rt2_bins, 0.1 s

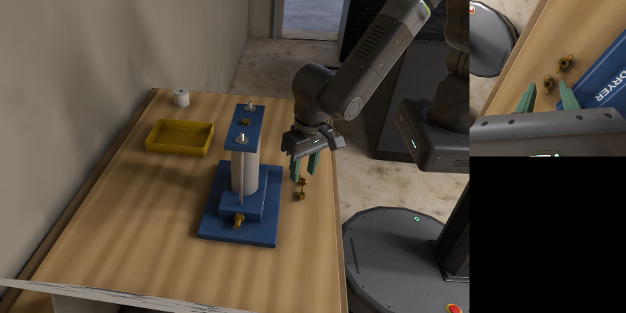R 483 229 844, 0 -1 -100, 82 57 -1, 41. Base. Camera 592 883 1408, 6 -78 -62, -100 -8 0

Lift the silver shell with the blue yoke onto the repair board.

0 128 128 145 128 129 124 87 128 128 128
